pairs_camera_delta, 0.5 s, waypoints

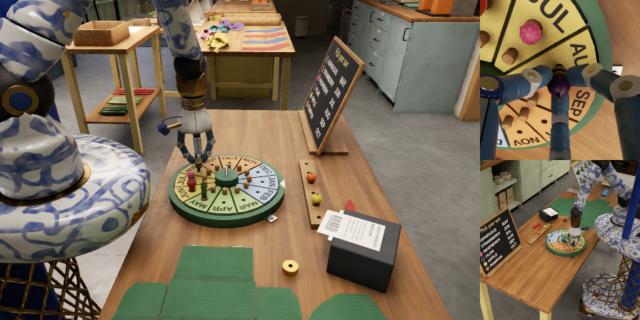R -112 -1 932, 1 88 48, -20 -47 86, 16, tips 0 -16 146, 13 7 146, -14 8 146. Base. Camera 527, 0 -87 -50

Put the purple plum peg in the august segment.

position x=+0 y=+11 z=+6 rotation rx=+0.0 ry=+0.0 rz=-0.1 grip=-15 thumb thumb_x=+0 thumb_y=+9 thumb_z=-4 index index_x=-11 index_y=-6 index_z=-6 middle middle_x=+12 middle_y=-7 middle_z=-7 | base forward=+0 left=+0 turn_left=+0.0
